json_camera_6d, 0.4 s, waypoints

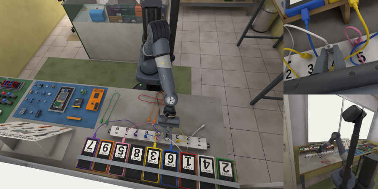R 142 239 849, -6 97 23, -98 -10 15, 15. Base. Camera 908, -8 -54 -84
{"arm": {"position": [0.142, 0.239, 0.849], "rotation": [-0.170, 0.217, -0.961, -0.984, -0.096, 0.152], "gripper": 0.015}, "base": [0.000, 0.000, 0.000]}

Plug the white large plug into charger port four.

{"arm": {"position": [0.143, 0.248, 0.863], "rotation": [-0.170, 0.221, -0.960, -0.984, -0.095, 0.152], "gripper": 0.000}, "base": [0.000, 0.000, 0.000]}
